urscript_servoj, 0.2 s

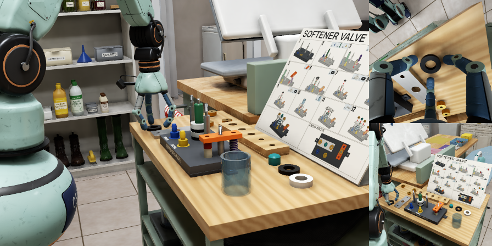R joints -44 26 119 -11 30 16, 291 295 21, 0 -1 -100, 80 60 0, 55, tips 0 -36 146, 31 18 146, -31 18 147. Torso joints 286. Base. Camera 174 -890 340, 16 95 -26, 98 -19 -5
servoj([-0.7672, 0.4525, 2.0786, -0.1854, 0.5295, 0.2819])
rq_move(156)
set_thumb([0.000, -0.036, 0.146])
set_index([0.031, 0.018, 0.146])
set_middle([-0.031, 0.018, 0.147])
set_torso([0.286])
set_base([0.000, 0.000, 0.0000])

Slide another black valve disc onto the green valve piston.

servoj([-0.7663, 0.4698, 2.0801, -0.1916, 0.5100, 0.2885])
set_middle([-0.031, 0.018, 0.146])
set_base([0.000, 0.000, -0.0001])
